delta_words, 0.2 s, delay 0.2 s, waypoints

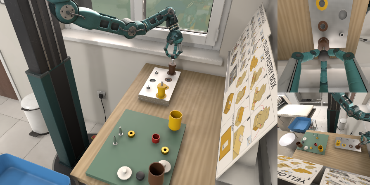R 208 635 1192, -1 100 -1, -61 0 80, 27, tips 0 -21 152, 18 11 152, -19 11 152. Base. Camera 810, 0 61 79, 100 1 0

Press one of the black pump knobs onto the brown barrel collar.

R right 2 down 3 tipaway 0 close 14t500515493i482488490m519489490 B500500500
